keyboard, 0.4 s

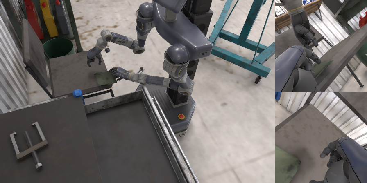R -303 1107 1160, -1 100 0, -93 -1 -37, 35, tips 15 12 125, 15 81 125, 7 44 74, -10 40 66, -21 39 60. L -167 1187 1128, -70 68 21, 62 73 -28, 50, tips 15 -2 125, 15 -91 126, 6 -43 74, -10 -41 66, -21 -39 60. Camera 1664, 0 77 63, 100 0 0

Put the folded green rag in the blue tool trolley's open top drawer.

R> a40 r20 w53 x1 L> a27 w14 i4 q3 j2 x1
